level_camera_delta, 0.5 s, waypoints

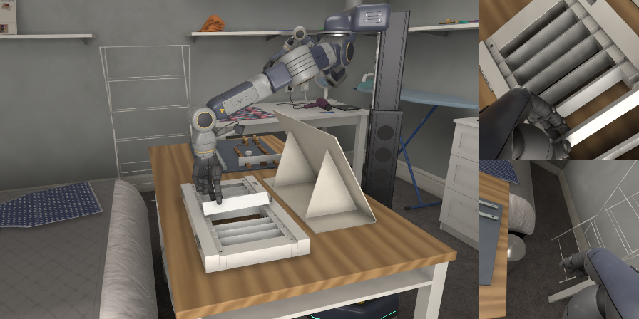R 190 163 1901, 0 100 0, -96 0 29, 96, tips 15 -12 123, 21 106 124, 4 106 125, -13 107 122, -28 104 102. L -68 414 897, 22 82 -53, 20 -57 -79, 2, tips 15 -38 125, 23 -55 126, 6 -55 125, -11 -43 56, -22 -42 51. Base. Camera 490, -1 31 95, 100 2 0

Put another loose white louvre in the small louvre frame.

R500500500 L500509495499501501498t500489497i499506498m500506497r500500500l501501501
